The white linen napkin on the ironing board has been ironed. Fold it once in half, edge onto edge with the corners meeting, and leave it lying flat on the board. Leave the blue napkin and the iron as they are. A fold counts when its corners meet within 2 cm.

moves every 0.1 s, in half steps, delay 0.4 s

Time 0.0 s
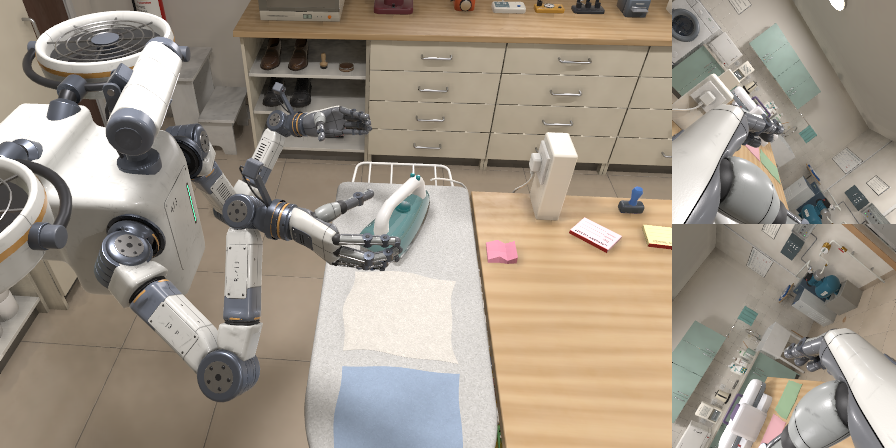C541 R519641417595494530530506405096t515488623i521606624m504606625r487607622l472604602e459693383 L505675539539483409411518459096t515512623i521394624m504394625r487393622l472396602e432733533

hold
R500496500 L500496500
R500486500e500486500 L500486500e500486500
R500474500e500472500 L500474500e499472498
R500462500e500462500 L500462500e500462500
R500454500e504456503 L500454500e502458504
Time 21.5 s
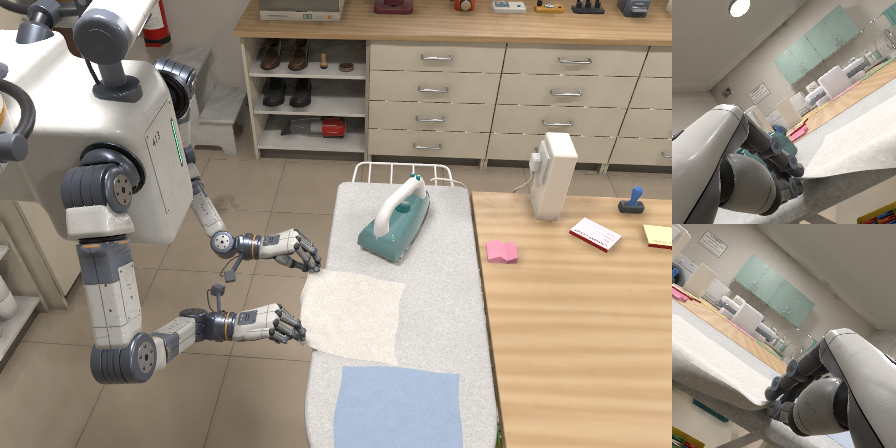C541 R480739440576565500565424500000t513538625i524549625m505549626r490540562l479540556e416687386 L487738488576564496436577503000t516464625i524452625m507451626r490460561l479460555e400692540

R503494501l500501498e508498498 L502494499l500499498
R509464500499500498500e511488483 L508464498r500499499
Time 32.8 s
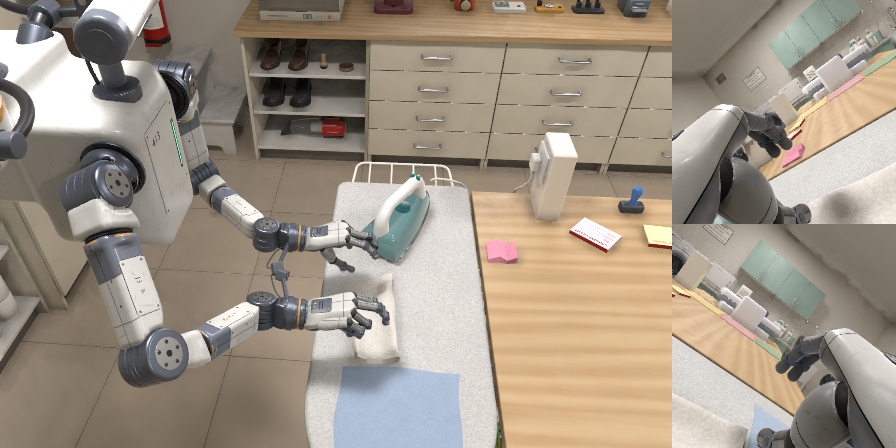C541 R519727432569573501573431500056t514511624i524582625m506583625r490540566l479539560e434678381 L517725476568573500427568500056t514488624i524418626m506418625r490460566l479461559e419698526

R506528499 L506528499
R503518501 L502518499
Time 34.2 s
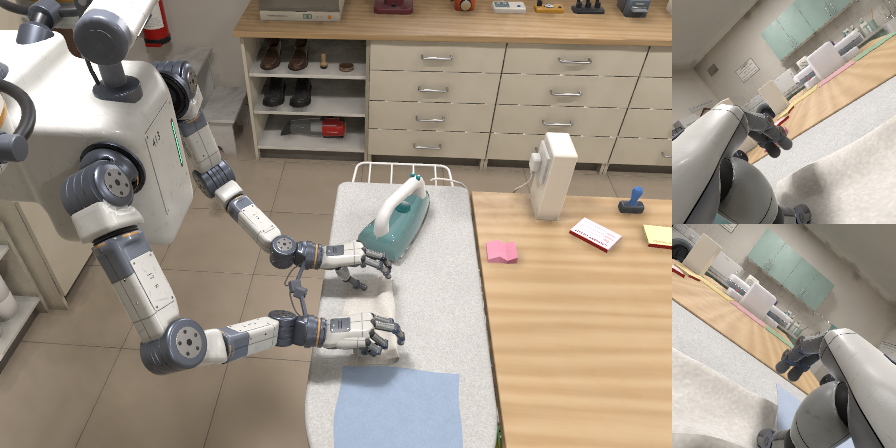C541 R525739432567574501574433500056t514512624i524582625m506583625r490540566l479539560e437683388 L522737476567574500426567499056t514488624i524418626m506418625r490460566l479461559e426698524

Rt501496501
Rt501495501 Lt501501501
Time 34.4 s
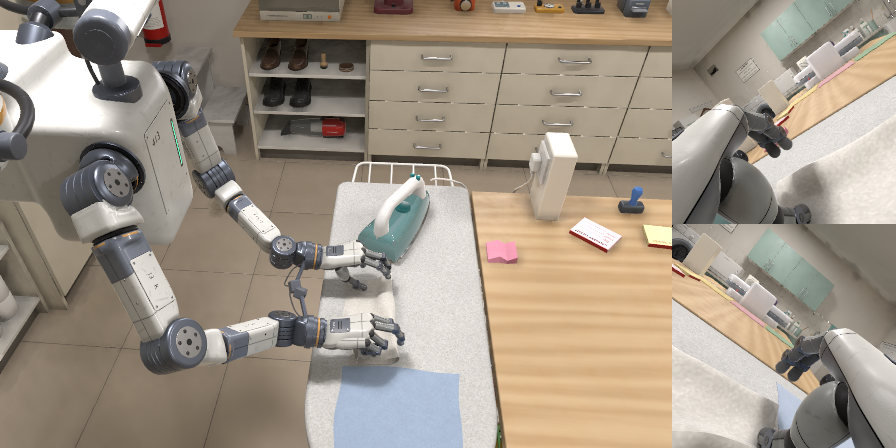C541 R525739432567574501574433500054t515513624i524582625m506583625r490540566l479539560e437683388 L522737476567574500426567499056t514488624i524418626m506418625r490460566l479461559e426698524

Rt501494501
L502502499
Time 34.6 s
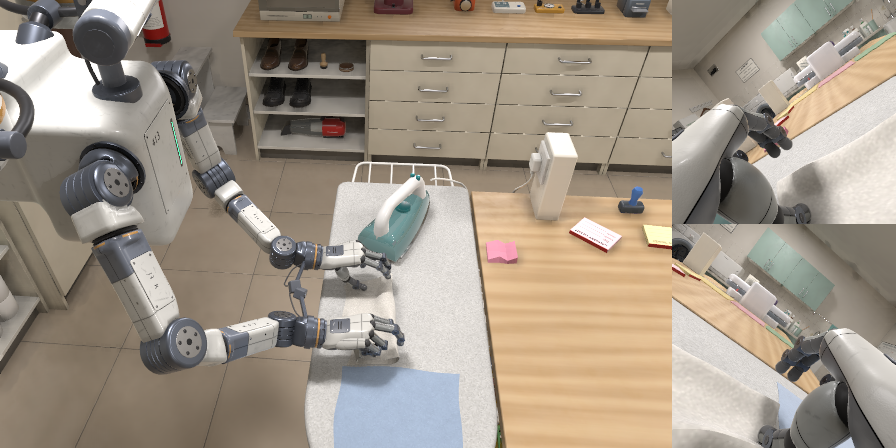C541 R525739432567574501574433500053t515514624i524582625m506583625r490540566l479539560e437683389 L522737476567574500426567499055t515488624i524418626m506418625r490460566l479461559e426698524

Rt501493500 L502504499t501502500
hold
Rt501492500
R504506500 L503504501
R512506501 Lt501503500
R513506500t501492500 L504502503
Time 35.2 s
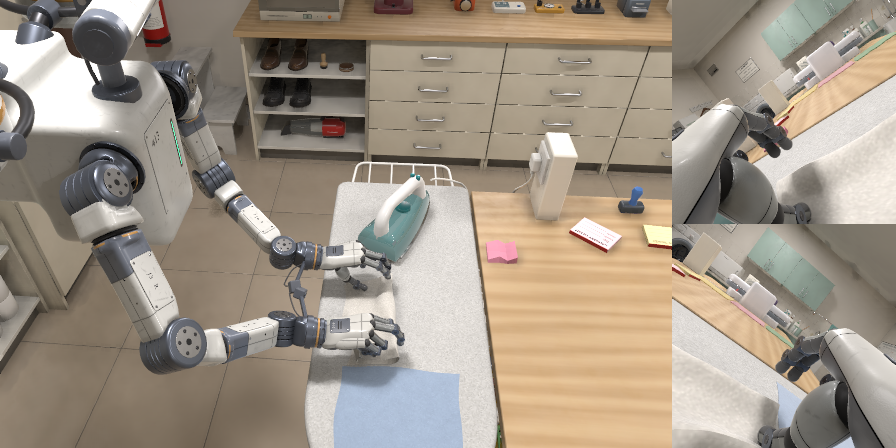C541 R525739432567574501574433500054t515514624i524582625m506583625r490540566l479539560e437683388 L522737476567574500426567499055t515487625i524418626m506418625r490460566l479461559e426698524

R515506499 Lt501504500
R516506501 L504504503
R516508501 L504504503
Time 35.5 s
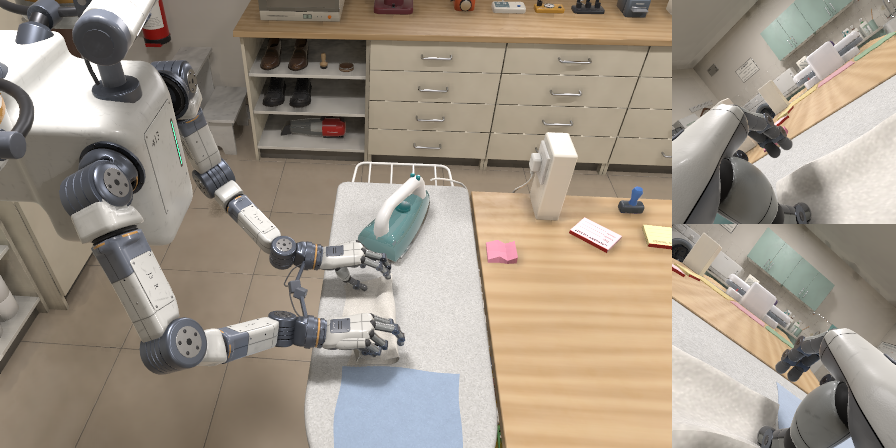C541 R525739432567574501574433500055t515513624i524582625m506583625r490540566l479539560e438683389 L522737476567574500426567499055t515487625i524418626m506418625r490460566l479461559e426698524

R515508499 L505504504
R515506499
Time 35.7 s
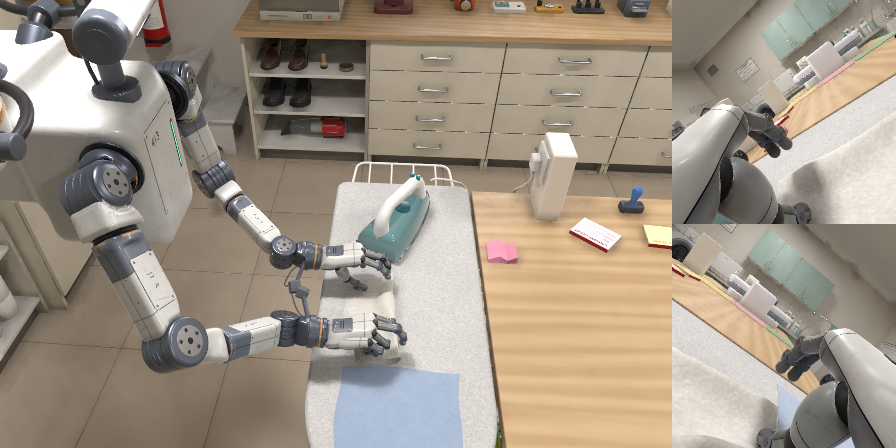C541 R526739432567574501574433501055t515512624i524582625m506583625r490540566l479539560e438683389 L522737476567574500426567499055t515488625i524418626m506418625r490460566l479461559e426698524

hold
R506506499
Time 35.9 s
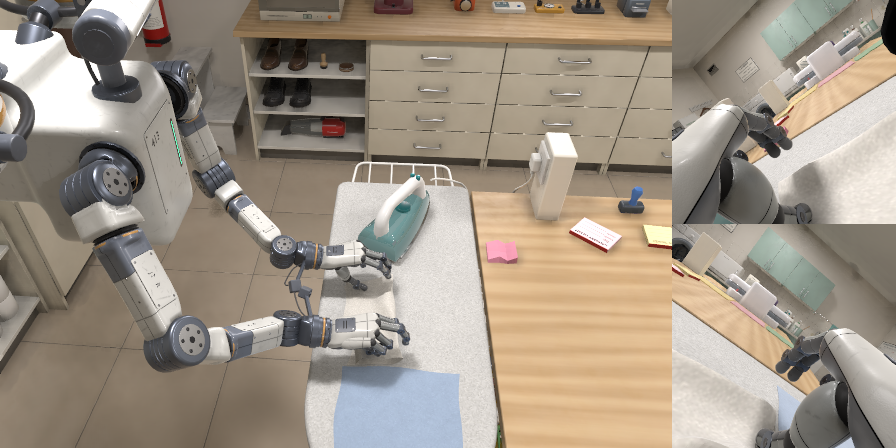C541 R528739432567574501574433500057t515511624i524582625m506583625r490540566l479539560e439683390 L522737476567574500426567499056t516488625i524418626m506418625r490460566l479461559e427698524

Lt499503499
Rt500496501 Lt498503499
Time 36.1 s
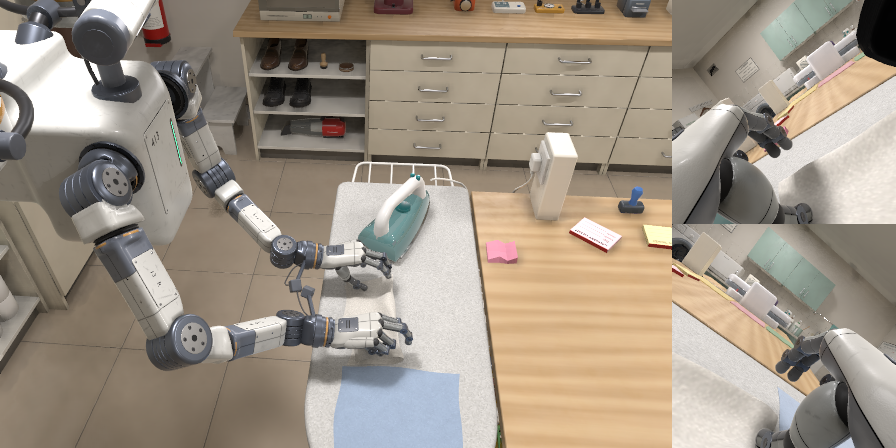C541 R529739432567574501574433501057t515511624i524582625m506583625r490540566l479539560e439683390 L522737476567574500426567499056t516488625i524418626m506418625r490460566l479461559e427698524

hold
R498508501 L502504504
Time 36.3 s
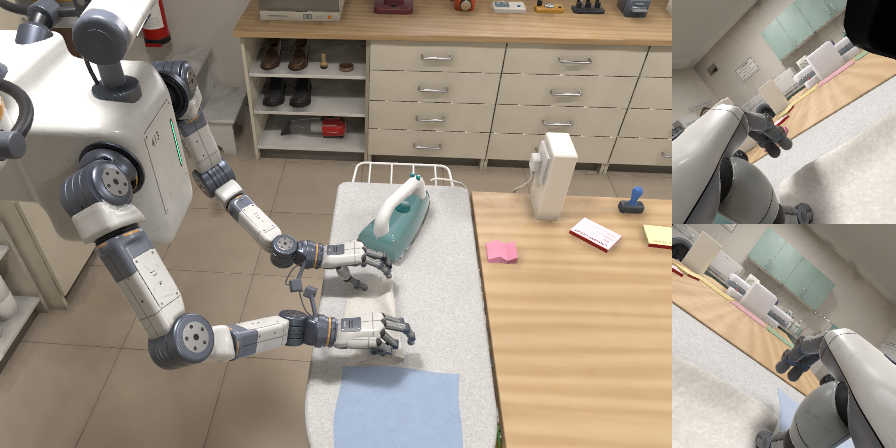C541 R530739432567574501574433500057t515510624i524582625m506583625r490540566l479539560e440683391 L523737476567574500426567499056t516488625i524418626m506418625r490460566l479461559e427698524

R494506501t500496500 L503504505t497503500
R491506500 L504504507
R489506501 L504502507t497504501
R486506503 L502502508
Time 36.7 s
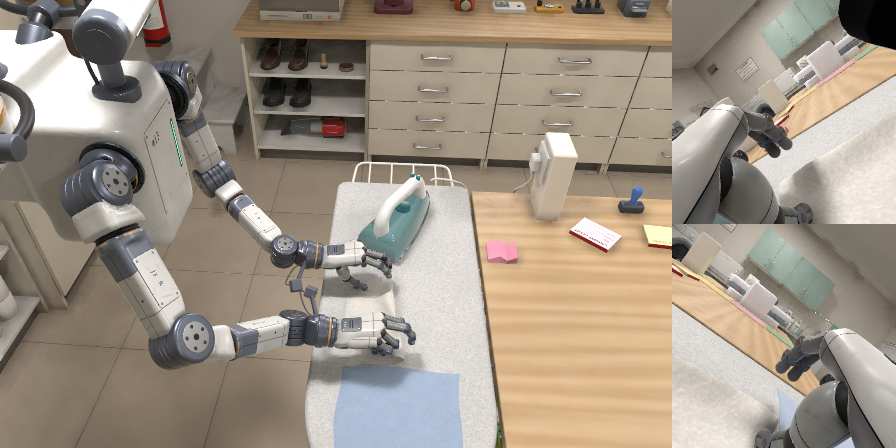C541 R530739432567574501574433500057t516510625i524582625m506583625r490540566l479539560e440682391 L523737476567574500426567499056t516489624i524418626m506418625r490460566l479461559e427698524

R486506503t499494499 L502504508
R489506501
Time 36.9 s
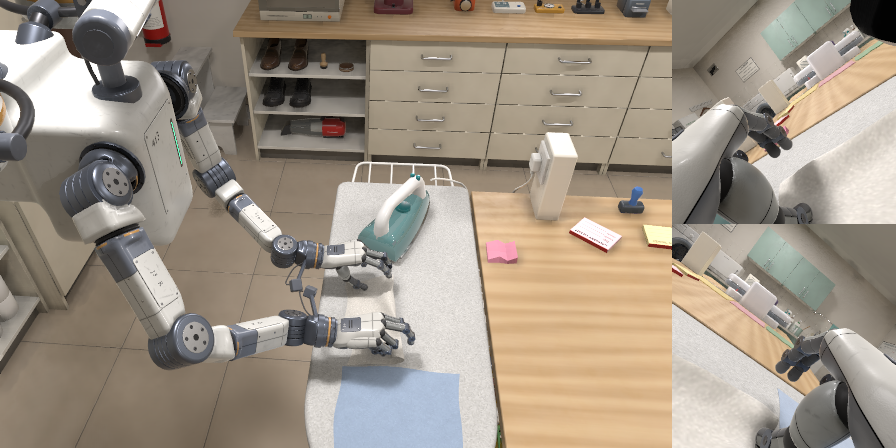C541 R530739432567574501574433500056t516512625i524582625m506583625r490540566l479539560e440683390 L523737477567574500426567499056t516488624i524418626m506418625r490460566l479461559e427698524

Lt497504500
hold
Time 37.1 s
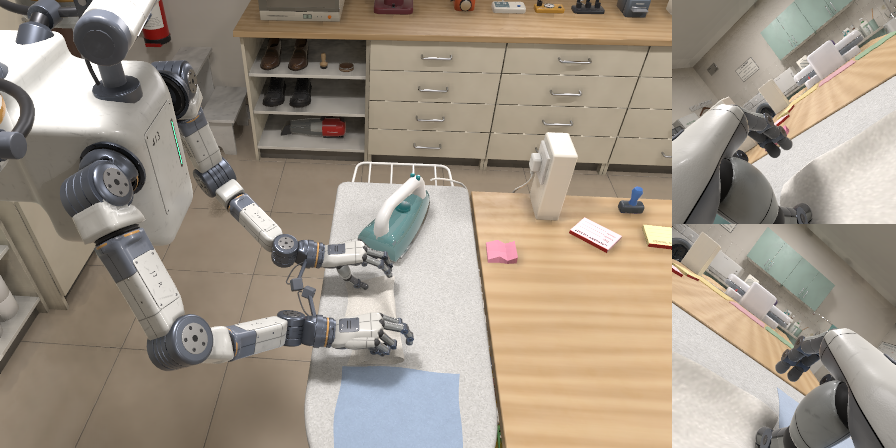C541 R529739432567574500574433500055t516512625i524582625m506583625r490540566l479539560e439683390 L523737477567574500426567499056t516488624i524418626m506418625r490460566l479461559e427698525

hold
R497486499t499493500 L502486504
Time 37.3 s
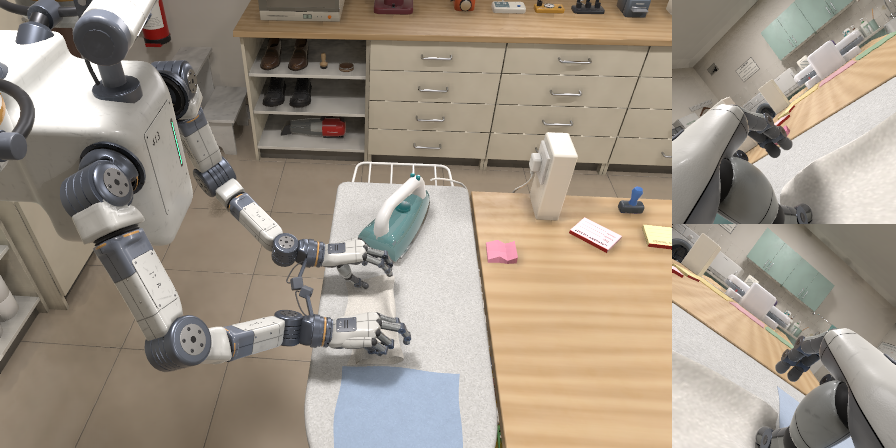C541 R528739432567574501574433500055t515512625i524582625m506583625r490540566l479539560e438683390 L523737478567574500426567499056t516489625i524418626m506418625r490460566l479461559e427698525

R496468500500500500500 L500468504
R487452500500500496500t500499500 L488454502502500495500t499500500
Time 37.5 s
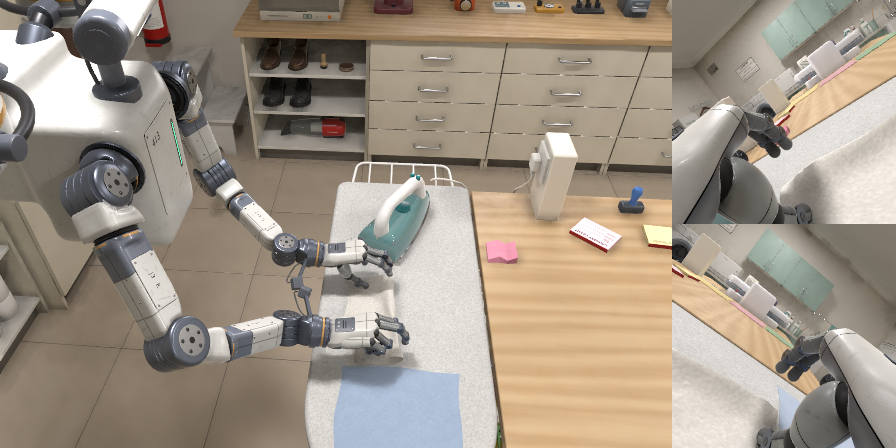C541 R527739432567574501574433500055t515512624i524582625m506583625r490540566l479539560e438683390 L523737478567574500426567499056t516488625i524418626m506418625r490460566l479461559e427698525

R472444503500500491500t500504500 L472446503502500490500t501497500
R455444505501500488500t501505500 L456442503502500487500t502497500
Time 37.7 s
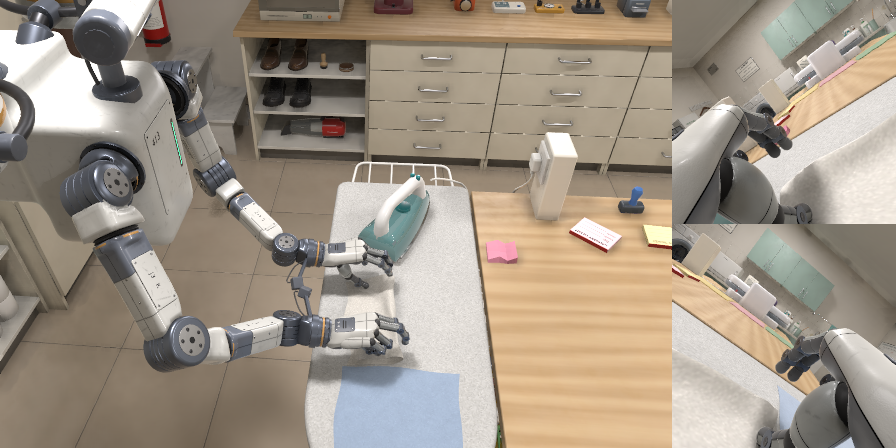C541 R527739432567574501574433500056t515511624i524582625m506583625r490540566l479539560e438683389 L523737478567574500426567499056t515489625i524418626m506418625r490460566l479461559e426698526

R444444505500500487500e471486470 L444442505503500485500
R433444506499500485500t500502500e468486469 L435442505502500483500
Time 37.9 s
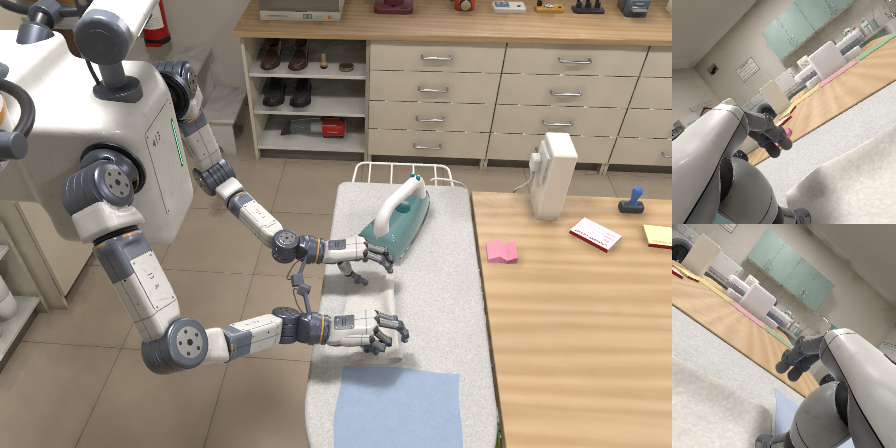C541 R527736432567574501574433500061t514506624i524582625m506583625r490540566l479539560e437682388 L523734478567574500426567499059t513492625i524418626m506418625r490460566l479461559e426698526

R429448506500500482500e465492476 L430446505501500484500
R422450507500500482500e461494478 L421448505501500484500
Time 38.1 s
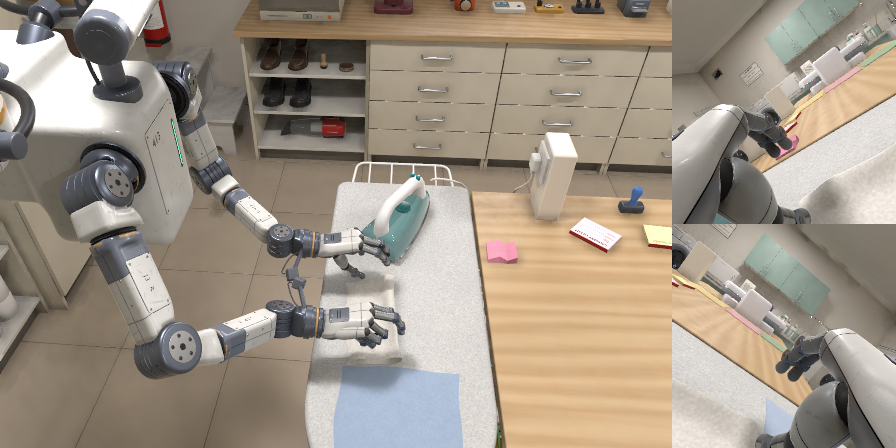C541 R523728432570571501571430500059t515508624i524582625m506583625r490540566l479539560e433680383 L519726479570571501429570500058t513490625i524418626m506418625r490460566l479461559e420698529

R421454508501500484500e463492481 L421452505501500484500
R448472505 L450472504499500489500
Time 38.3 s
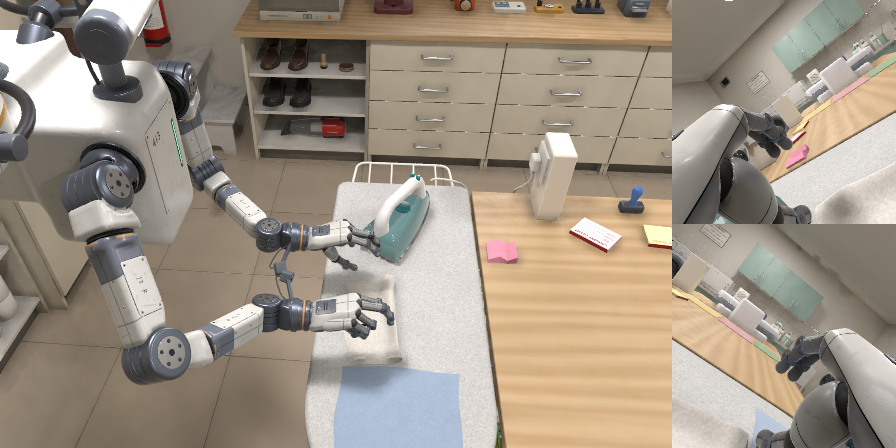C541 R516721433574567500567426500057t515510624i524582625m506583625r490540566l479539560e430678379 L512720479574567501433574500057t515489625i524418626m506418625r490460566l479461559e415697533

R483492502500500496500 L485492501
hold
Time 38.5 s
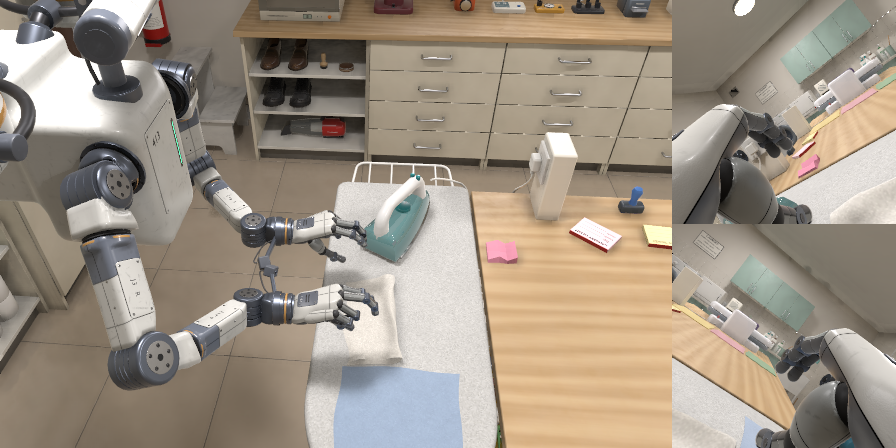C541 R510717433577564500564423500056t515511624i524582625m506583625r490540566l479539560e428678378 L507715480577564501436577500057t515489625i524418626m506418625r490460566l479461559e412696534

hold
hold
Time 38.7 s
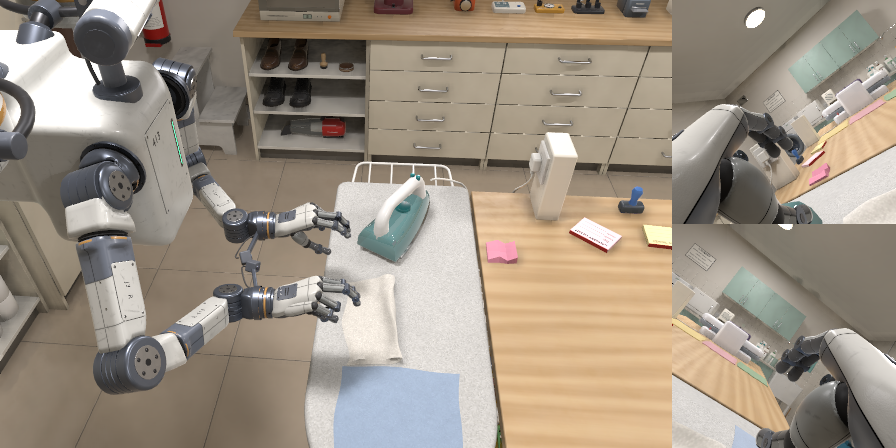C541 R501711434581559500559419500056t515511624i524582625m506583625r490540566l479539560e424677375 L498709481581559501441581500057t515489625i524418626m506418625r490460566l479461559e406695538

hold
hold
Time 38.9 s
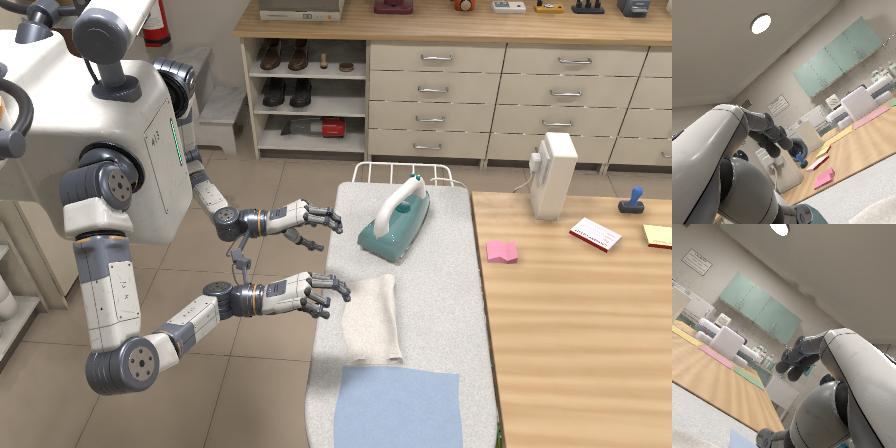C541 R499710434582558500558418500056t515511624i524582625m506583625r490540566l479539560e422677375 L496708481582557501443582500057t515489625i524418626m506418625r490460566l479461559e405694538

hold
hold
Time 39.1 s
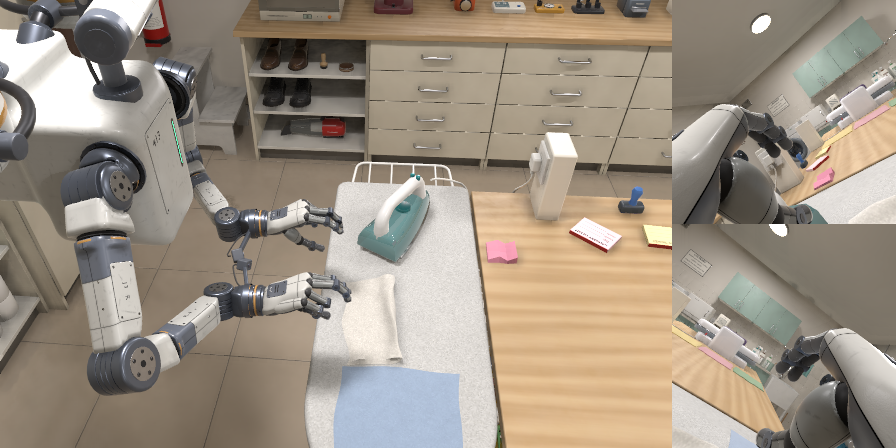C541 R499710434582557500557418500056t515511624i524582625m506583625r490540566l479539560e422677375 L496708481582557501443582500057t515489625i524418626m506418625r490460566l479461559e405694538

hold
hold
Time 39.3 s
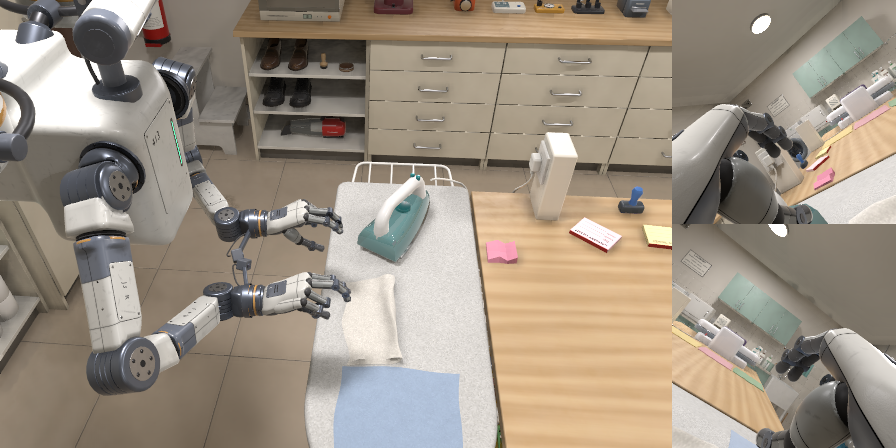C541 R499710434582557500557418500056t515511624i524582625m506583625r490540566l479539560e423677375 L496708481582557501443582500057t515489625i524418626m506418625r490460566l479461559e405694538

hold
hold
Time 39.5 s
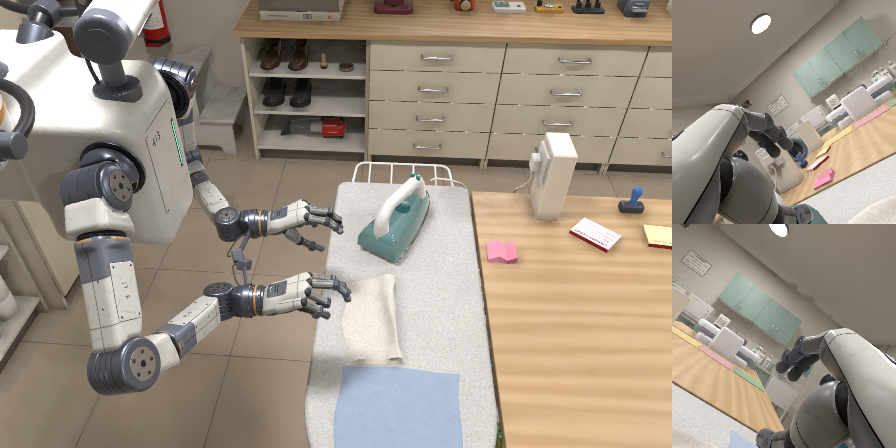C541 R499710434582557500557418500056t515511624i524582625m506583625r490540566l479539560e423677375 L496708481582557501443582500057t515489625i524418626m506418625r490460566l479461559e405694538

hold
hold
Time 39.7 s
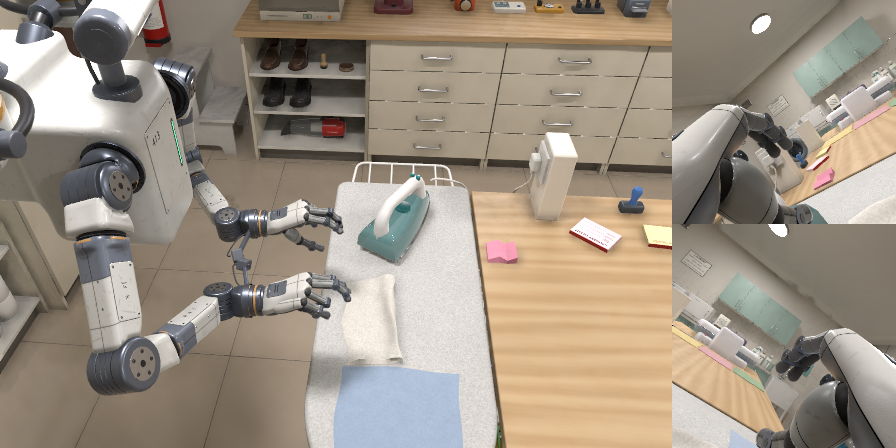C541 R499710434582557500557418500056t515511624i524582625m506583625r490540566l479539560e423677375 L496708481582557501443582500057t515489625i524418626m506418625r490460566l479461559e405694538

hold
hold
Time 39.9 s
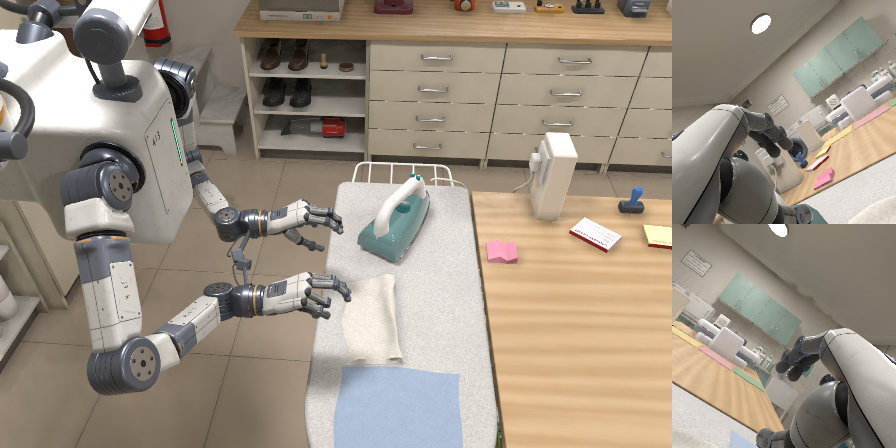C541 R499710434582557500557418500056t515511624i524582625m506583625r490540566l479539560e423677375 L496708481582557501443582500057t515489625i524418626m506418625r490460566l479461559e405694538

hold
hold
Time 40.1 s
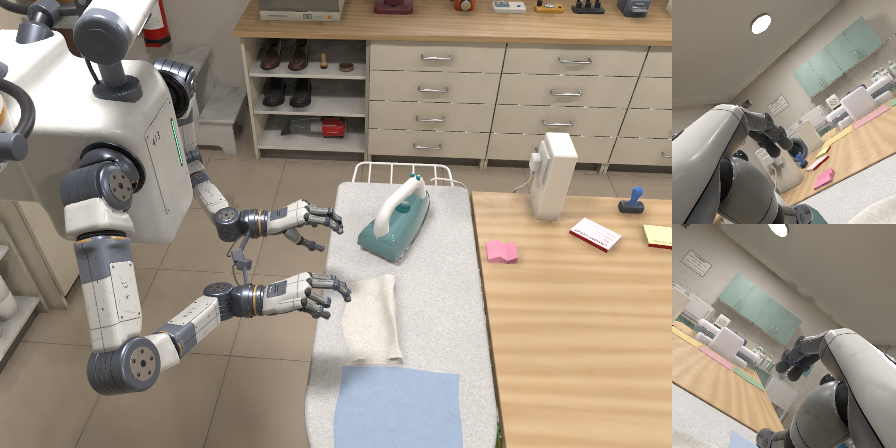C541 R499710434582557500557418500056t515511624i524582625m506583625r490540566l479539560e423677375 L496708481582557501443582500057t515489625i524418626m506418625r490460566l479461559e405694538

done
